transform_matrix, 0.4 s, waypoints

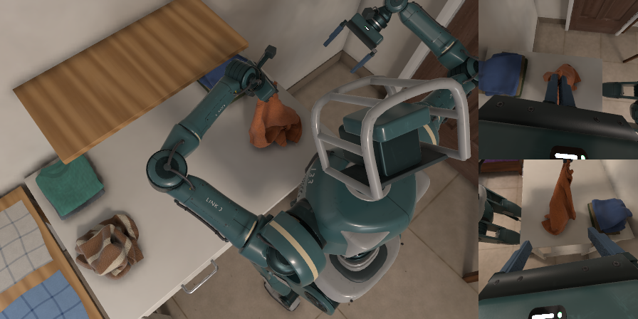R 355 -355 1041, 13 74 -66, 98 1 21, 110. L 419 -110 1043, 1 -63 -78, -99 12 -12, 5. Base. Camera 4 403 1891, 32 -30 -90, -67 -74 1
right matrix: -0.158 0.979 0.133 0.355 0.673 0.008 0.740 -0.355 0.723 0.206 -0.660 1.041; gripper: 0.110
left matrix: -0.170 -0.985 0.013 0.419 -0.770 0.125 -0.626 -0.110 0.615 -0.117 -0.780 1.043; gripper: 0.005
base: 0.000 0.000 0.000

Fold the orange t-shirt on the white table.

right matrix: -0.158 0.978 0.133 0.355 0.673 0.008 0.739 -0.355 0.722 0.206 -0.660 1.041
left matrix: -0.175 -0.984 0.022 0.402 -0.713 0.111 -0.693 -0.075 0.679 -0.137 -0.721 1.092; gripper: 0.007
